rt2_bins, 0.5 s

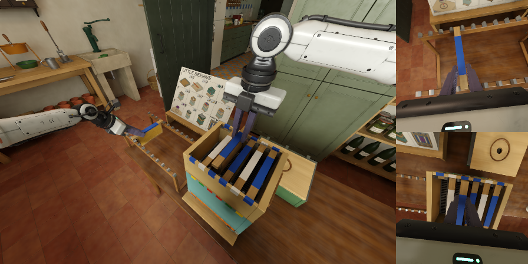R 445 -131 351, 1 -1 -100, -64 -77 0, 19. L 644 300 166, 44 -37 -82, -64 -77 0, 25. Base. Camera 152 0 649, 72 0 -69, 0 -100 0

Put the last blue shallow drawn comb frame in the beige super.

0 128 129 102 130 130 128 254 128 129 127 128 128 128 255 128 128 128
